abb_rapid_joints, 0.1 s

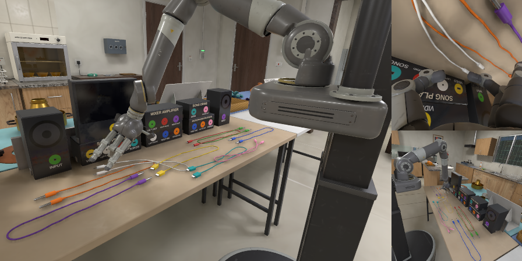R joints 0 57 16 105 46 -7 -146, 658 179 54, 37 20 -91, -34 94 8, 46, tips 0 -36 158, 30 125 157, 0 33 160, -30 125 156. Torso joints 867. Base. Camera -7 718 437, 47 -82 -32, -86 -51 4
MoveAbsJ [-0.5,56.7,15.9,104.9,46.0,-6.5,-145.5], vmax, fine, tool0;
g_MoveTo 45.6;
Set_thumb [0.0,-35.8,157.7];
Set_index [30.3,124.9,156.7];
Set_middle [0.0,33.1,160.2];
Set_ring [-30.3,125.1,156.4];
Set_torso [867.2];
Set_base [0.0,0.0,0.0];

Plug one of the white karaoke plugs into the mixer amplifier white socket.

MoveAbsJ [1.4,61.5,19.1,99.8,40.9,-6.7,-147.7], vmax, fine, tool0;
g_MoveTo 45.7;
Set_thumb [0.0,-35.5,157.6];
Set_index [30.3,125.1,157.1];
Set_middle [0.0,33.0,160.2];
Set_ring [-30.3,125.7,155.8];
Set_base [0.1,0.0,0.0];
